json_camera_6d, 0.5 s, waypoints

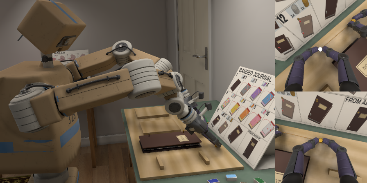R 283 187 1063, 68 65 34, 28 19 -94, 8, tips 0 -14 147, 0 11 147. L 270 156 1199, 52 85 -13, -55 22 -81, 9, tips 0 11 146, 0 -15 146. Base. Camera 465, -6 -97 -22
{"right": {"position": [0.283, 0.187, 1.063], "rotation": [0.671, -0.739, 0.051, 0.283, 0.193, -0.939], "gripper": 0.008, "thumb": [0.000, -0.014, 0.147], "index": [0.000, 0.011, 0.147]}, "left": {"position": [0.270, 0.156, 1.199], "rotation": [0.656, -0.488, -0.575, -0.548, 0.215, -0.808], "gripper": 0.009, "thumb": [0.000, 0.011, 0.146], "index": [0.000, -0.015, 0.146]}, "base": [0.000, 0.000, 0.000]}

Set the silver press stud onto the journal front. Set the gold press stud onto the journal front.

{"right": {"position": [0.266, 0.135, 1.066], "rotation": [0.646, -0.755, 0.115, 0.372, 0.180, -0.911], "gripper": 0.000, "thumb": [0.000, -0.008, 0.145], "index": [0.000, 0.004, 0.144]}, "left": {"position": [0.233, 0.109, 1.182], "rotation": [0.656, -0.488, -0.576, -0.548, 0.217, -0.808], "gripper": 0.000, "thumb": [0.000, 0.008, 0.145], "index": [0.000, -0.008, 0.144]}, "base": [0.000, 0.000, 0.000]}
